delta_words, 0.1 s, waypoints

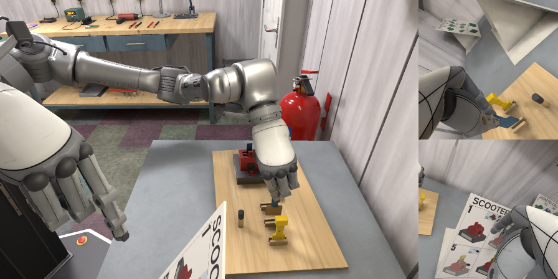R -155 228 199, 0 100 0, 88 0 -48, 74, tips 9 -10 133, 17 112 134, 7 47 80, -11 44 71. L 119 406 376, 25 97 -6, -4 7 100, 0, tips 17 -42 135, 19 -54 135, 7 -47 71, -11 -44 63. Camera 507, -2 58 82, 100 4 0

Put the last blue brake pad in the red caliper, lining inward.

R right 0 close 1t500500500i500500500m500500500r501499500 L left 1 up 39 away 6 ccw 21t503478492i503520491m500499496r500499498
